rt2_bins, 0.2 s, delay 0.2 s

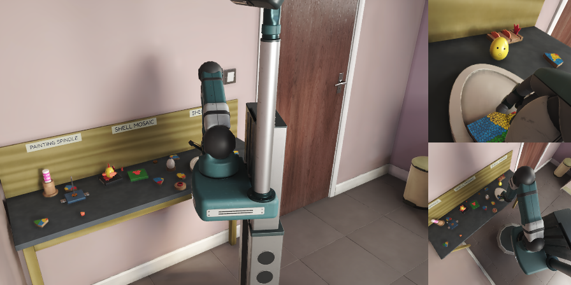R 108 -519 33, 41 -17 -89, -52 -85 -8, 33, tips 16 14 125, 15 80 125, 6 43 74. Base. Camera 155 1131 924, -6 -91 -42, -100 7 0

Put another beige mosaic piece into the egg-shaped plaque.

0 132 130 135 129 129 131 167 128 128 128 128 128 128 128 128 128 128 128 128
